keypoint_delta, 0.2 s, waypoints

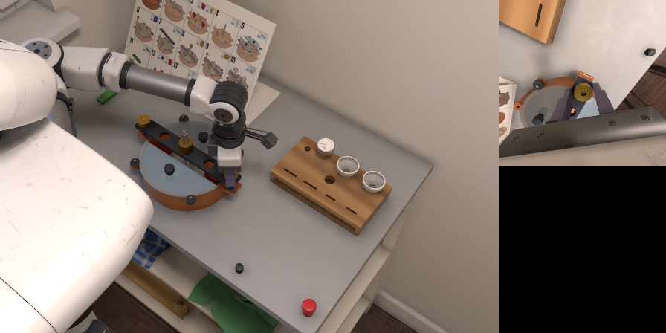R -36 1017 759, 0 100 0, 2 0 -100, 38. Base. Camera 1949, 0 80 61, 100 -1 0

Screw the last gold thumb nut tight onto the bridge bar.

R500499500492501506508501494 B500500500
